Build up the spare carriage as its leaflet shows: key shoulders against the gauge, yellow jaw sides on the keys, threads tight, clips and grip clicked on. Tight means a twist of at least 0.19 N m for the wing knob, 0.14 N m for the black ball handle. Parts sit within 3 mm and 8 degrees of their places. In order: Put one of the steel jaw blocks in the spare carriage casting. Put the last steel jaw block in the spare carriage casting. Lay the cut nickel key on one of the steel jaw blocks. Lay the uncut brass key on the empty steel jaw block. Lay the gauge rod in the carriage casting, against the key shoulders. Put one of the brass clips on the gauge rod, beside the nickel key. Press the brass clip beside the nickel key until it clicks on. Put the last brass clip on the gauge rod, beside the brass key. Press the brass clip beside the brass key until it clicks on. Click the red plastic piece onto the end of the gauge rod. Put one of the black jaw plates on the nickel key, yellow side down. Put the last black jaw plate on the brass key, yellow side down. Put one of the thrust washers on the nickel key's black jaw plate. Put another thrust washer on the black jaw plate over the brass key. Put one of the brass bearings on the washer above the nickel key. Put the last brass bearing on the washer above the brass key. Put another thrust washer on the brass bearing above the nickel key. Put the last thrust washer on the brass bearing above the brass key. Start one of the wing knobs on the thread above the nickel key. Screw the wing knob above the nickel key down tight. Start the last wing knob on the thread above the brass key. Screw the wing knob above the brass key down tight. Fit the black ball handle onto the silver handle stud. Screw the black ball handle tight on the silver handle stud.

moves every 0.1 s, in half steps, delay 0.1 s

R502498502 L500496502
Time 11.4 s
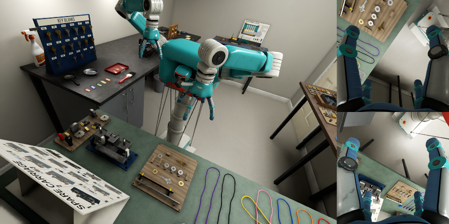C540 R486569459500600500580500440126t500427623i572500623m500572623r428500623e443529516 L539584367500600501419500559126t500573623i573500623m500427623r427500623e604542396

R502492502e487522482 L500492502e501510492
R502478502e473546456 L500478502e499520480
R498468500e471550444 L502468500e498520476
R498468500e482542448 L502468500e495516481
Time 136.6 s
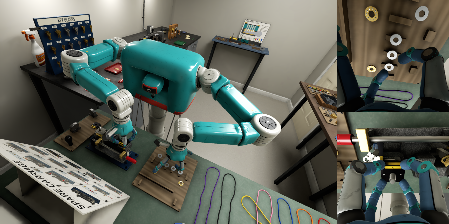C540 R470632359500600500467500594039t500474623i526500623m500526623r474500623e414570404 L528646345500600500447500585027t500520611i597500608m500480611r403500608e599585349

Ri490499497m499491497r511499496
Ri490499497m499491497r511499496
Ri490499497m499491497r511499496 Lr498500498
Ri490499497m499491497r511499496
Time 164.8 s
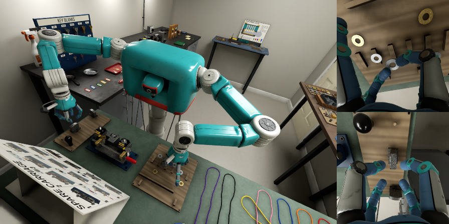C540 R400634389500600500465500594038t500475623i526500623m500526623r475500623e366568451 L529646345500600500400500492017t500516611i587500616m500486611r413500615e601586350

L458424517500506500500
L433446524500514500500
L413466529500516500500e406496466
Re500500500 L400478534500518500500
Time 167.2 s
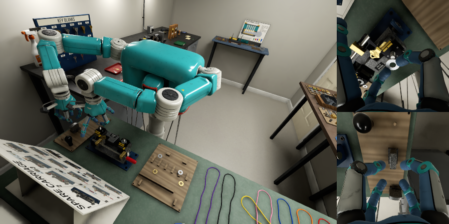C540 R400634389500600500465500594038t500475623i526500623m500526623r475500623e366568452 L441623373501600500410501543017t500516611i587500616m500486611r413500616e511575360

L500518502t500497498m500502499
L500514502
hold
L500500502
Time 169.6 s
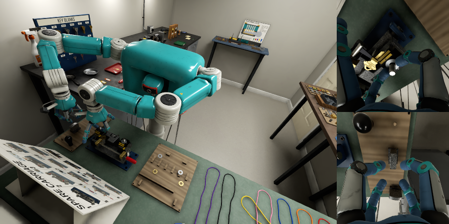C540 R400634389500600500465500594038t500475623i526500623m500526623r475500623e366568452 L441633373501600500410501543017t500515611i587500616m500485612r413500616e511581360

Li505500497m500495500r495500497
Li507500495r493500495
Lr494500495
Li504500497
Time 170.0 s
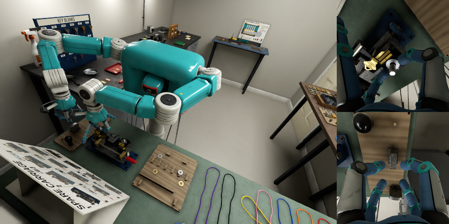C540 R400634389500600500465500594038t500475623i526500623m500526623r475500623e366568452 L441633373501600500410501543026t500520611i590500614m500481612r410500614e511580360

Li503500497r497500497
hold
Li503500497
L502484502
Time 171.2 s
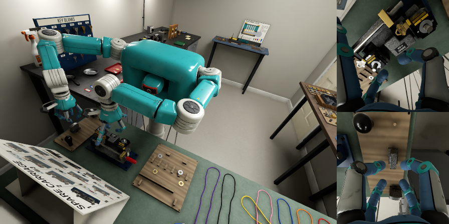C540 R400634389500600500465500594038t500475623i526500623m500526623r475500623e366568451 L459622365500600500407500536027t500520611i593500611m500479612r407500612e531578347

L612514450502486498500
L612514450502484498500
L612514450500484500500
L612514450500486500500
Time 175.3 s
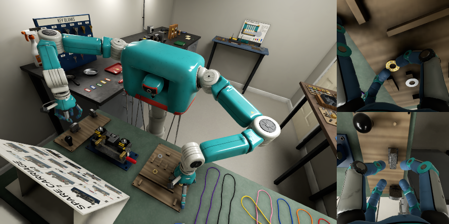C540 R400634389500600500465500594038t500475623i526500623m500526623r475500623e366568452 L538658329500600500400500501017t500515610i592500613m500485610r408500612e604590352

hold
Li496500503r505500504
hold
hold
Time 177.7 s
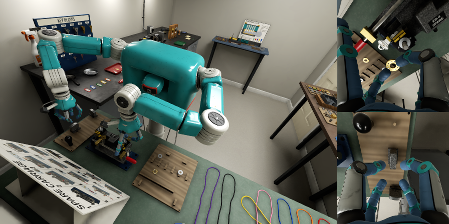C540 R400634389500600500465500594038t500475623i526500623m500526623r475500623e366568452 L477623357500600500408500539017t500515611i586500617m500485610r413500616e548580342

L474496514500506500500
L491510507
L498510502
hold
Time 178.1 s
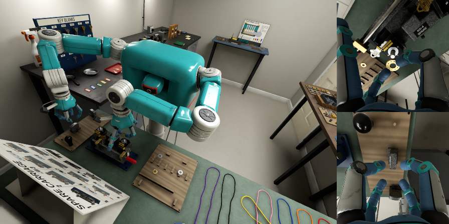C540 R400634389500600500465500594038t500475623i526500623m500526623r475500623e366568452 L471623359501600500410500543017t500515611i586500617m500485610r413500616e540579343

hold
hold
L502508502
L502518500
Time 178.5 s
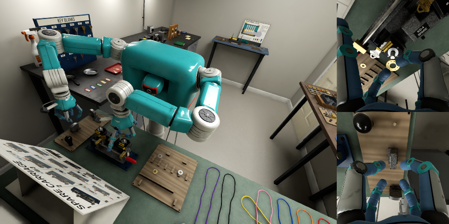C540 R400634389500600500465500594038t500475623i526500623m500526623r475500623e366568452 L471623359500600500410500543017t500515611i586500617m500485610r413500616e540580343

L502520502
L500516502
hold
hold
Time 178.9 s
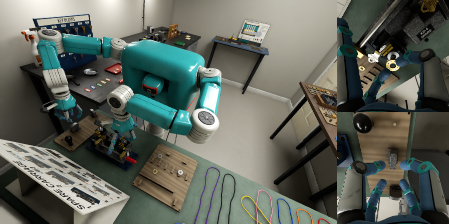C540 R400634389500600500465500594038t500475623i526500623m500526623r475500623e366568452 L471628359500600500410500543017t500515611i586500617m500485610r413500616e541582343

hold
L500502502
L500506502
hold
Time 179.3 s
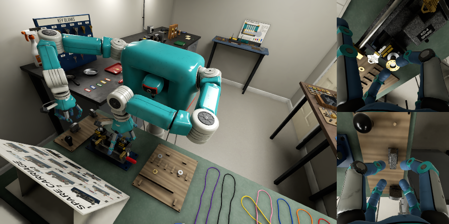C540 R400634389500600500465500594038t500475623i526500623m500526623r475500623e366568452 L471629359500600500410500543017t500515611i586500617m500485610r413500616e541582343

hold
hold
L502506502
L502516502
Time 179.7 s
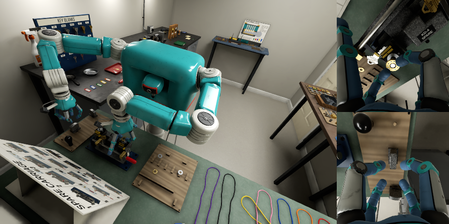C540 R400634389500600500465500594038t500475623i526500623m500526623r475500623e366568452 L471629359500600500410500543017t500515611i586500617m500485610r413500616e541583343

L500518502
L500512502
hold
hold
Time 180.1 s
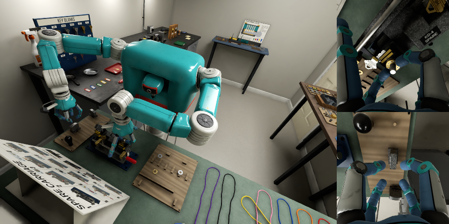C540 R400634389500600500465500594038t500475623i526500623m500526623r475500623e366568452 L471633359500600500410500543017t500515611i586500617m500485610r413500616e541585344

L500498502
hold
Lm500502499r501500501
Lt500499500m500501500r501500500
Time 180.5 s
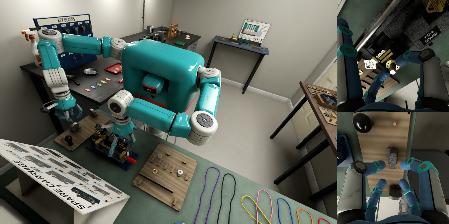C540 R400634389500600500465500594038t500475623i526500623m500526623r475500623e366568452 L471633359500600500410500543017t500515611i586500617m500485610r413500616e541585344

Lt500501500i501500500m500499500r500500499
Lt500503500m500498500
Lt500504500m500496500r497500498
Lt500504500i503500498
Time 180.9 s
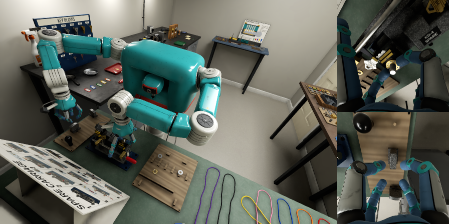C540 R400634389500600500465500594038t500475623i526500623m500526623r475500623e366568452 L471633359500600500410500543019t500517611i586500617m500484610r416500618e541585344

Li506500496m500497500r492500494
Li507500494r495500496
Lm500498501
Lr496500497
L500492500i505500496r491500492
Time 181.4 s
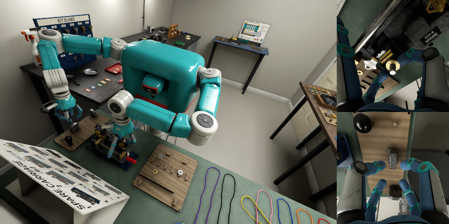C540 R400634389500600500465500594038t500475623i526500623m500526623r475500623e366568452 L471633359500600500410500543026t500520610i591500613m500481611r412500615e541585344

L500472502t500500501r491500493
L506454499
L530456487500490500500i503500497r497500497
L561474473500480500500i502500498r498500498
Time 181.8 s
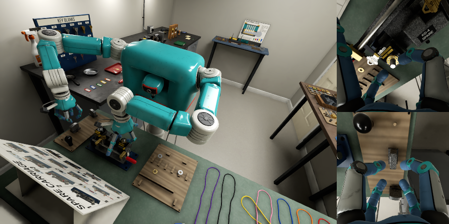C540 R400634389500600500465500594038t500475623i526500623m500526623r475500623e366568452 L471628359500600500410500543027t500520611i594500610m500480611r405500610e541582343

L581510461500474500500r499500499
L592544455500470500500i503500497
L596560455500468500500
L594560455500468500500
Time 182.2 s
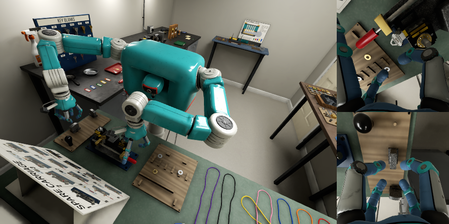C540 R400634389500600500465500594038t500475623i526500623m500526623r475500623e366568452 L487630351500600500403500525027t500520611i594500610m500480611r404500608e558584340

L587554458500470500500i502500498
L573548464500476500500
L545540479500486500500
L521532491500492500500
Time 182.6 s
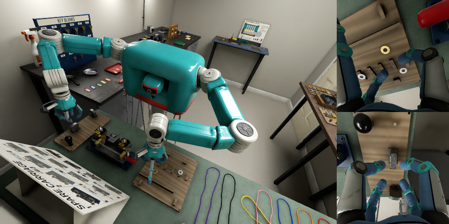C540 R400634389500600500465500594038t500475623i526500623m500526623r475500623e366568452 L506642342500600500400500504027t500520611i594500611m500480611r404500608e578589342

R500498502 L506516499
hold
L500498502
hold
L500500500
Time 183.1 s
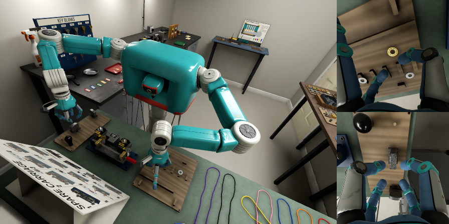C540 R400634389500600500465500594038t500475623i526500623m500526623r475500623e366568452 L509647340500600500400500500027t500520611i594500611m500480611r404500608e581591343

L500516500
L500532500
L500540502
L500540502
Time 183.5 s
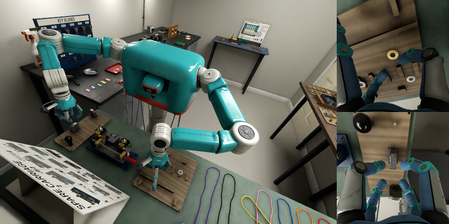C540 R400634389500600500465500594038t500475623i526500623m500526623r475500623e366568452 L509651340500600500400500500027t500520611i594500611m500480611r404500608e580593343

L500530500
L500520500
L500508502
hold
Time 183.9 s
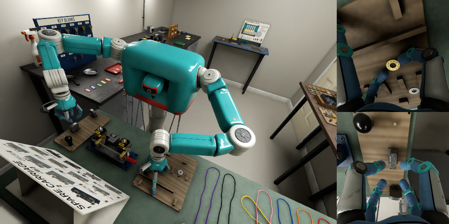C540 R400634389500600500465500594038t500475623i526500623m500526623r475500623e366568451 L509658340500600500400500500027t500520611i594500611m500480611r404500608e580597344

Lt500501500
hold
Lt500496500m500504500
Lm500505500
L501500504t500495500
Lt500496500m500505500
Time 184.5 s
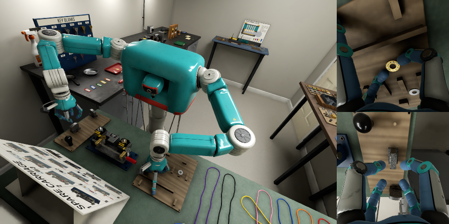C540 R400634389500600500465500594038t500475623i526500623m500526623r475500623e366568451 L509659340500600500400500500022t500517611i594500611m500482611r404500608e580597344

Lt500501500m500501500
Lt500499499i501500499m500503498r502500502
Lt500499498i499500501m500504497r505500504
Lt500497499i497500503m500504498
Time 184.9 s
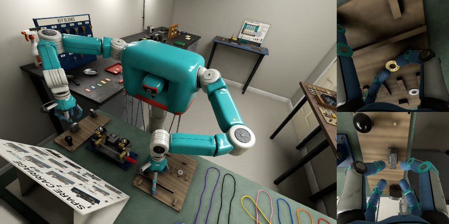C540 R400634389500600500465500594038t500475623i526500623m500526623r475500623e366568451 L509659340500600500400500500018t500516611i594500611m500484611r404500608e580597344

Li496500503r505500504
Lr505500504
Lt500498499i496500503m500504498r505500504
L502498502i495500504r505500504
hold
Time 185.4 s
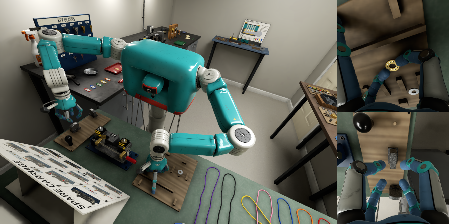C540 R400634389500600500465500594038t500475623i526500623m500526623r475500623e366568451 L509659340500600500400500500018t500515611i592500612m500485610r407500612e580597344

L502494502m500505498r505500504
L502478502
L500460500t500497498i498500502r505500504
L500434500
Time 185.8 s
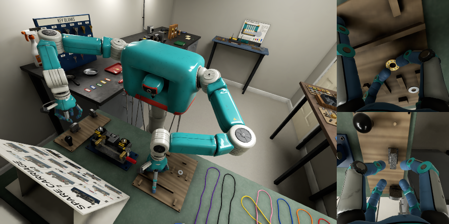C540 R400634389500600500465500594038t500475623i526500623m500526623r475500623e366568451 L509658341500600500400500500017t500515611i589500614m500485610r410500614e580596344

L500412502r501500501
L493400507
L481400511500502500500
L461416520500506500500
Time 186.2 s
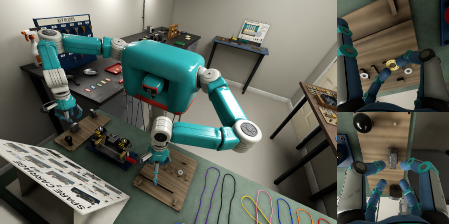C540 R400634389500600500465500594038t500475623i526500623m500526623r475500623e366568451 L508643341500600500400500500017t500515611i586500617m500485611r413500616e580587342

L440438531500512500500
L420460543500518498500
L408476546500518498500
L402484549500518500500
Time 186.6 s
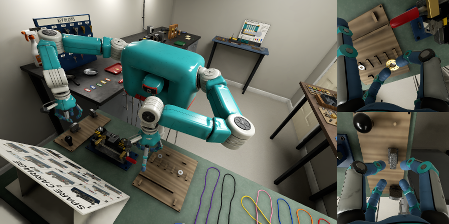C540 R400634389500600500465500594038t500475623i526500623m500526623r475500623e366568451 L496626347500600500400500509017t500515611i586500617m500485611r413500616e566581340

L402486549500518502500
L403488551500518500500
L401488552500518500500
L400488550500520502500
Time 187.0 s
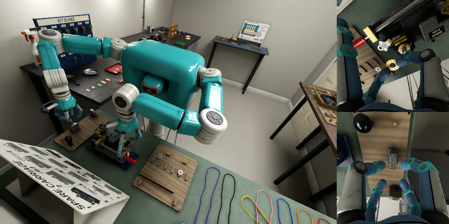C540 R400634389500600500465500594038t500475623i526500623m500526623r475500623e366568451 L474623357500600500402500522017t500515611i586500617m500485611r413500616e543580343

L404488549498520502500
L412488546498516502500
L420488543500514500500
L434492534500512500500
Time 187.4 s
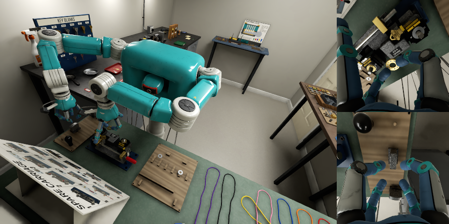C540 R400634389500600500465500594038t500475623i526500623m500526623r475500623e366568451 L455622366500600500406500534017t500515611i586500617m500485611r413500616e522577351

L450496528498510502500
L472506516498506502500
L491514505
L498510502
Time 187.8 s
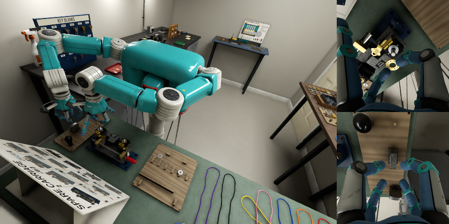C540 R400634389500600500465500594038t500475623i526500623m500526623r475500623e366568451 L441621373500600500409500542017t500515611i586500617m500485611r413500616e511575359

L500502502
hold
hold
L502506502
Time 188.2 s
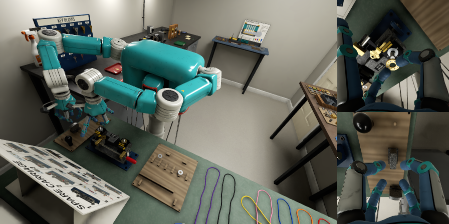C540 R400634389500600500465500594038t500475623i526500623m500526623r475500623e366568451 L441623373500600500409500542017t500515611i586500617m500485611r413500616e511576359

L500514502
L500516502
L500514502
L502508502
